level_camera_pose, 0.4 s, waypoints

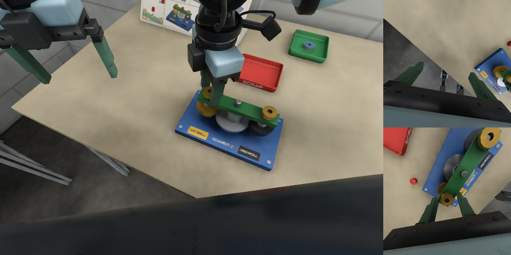R 41 289 262, 1 100 0, 32 0 -95, 46. L -205 220 243, 0 100 0, 99 0 13, 110. Camera 405, 0 86 50, 100 0 0
R510572315501600500532500405046 L449555311500600500599500513110

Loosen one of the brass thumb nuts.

R510572316501600500534500406017
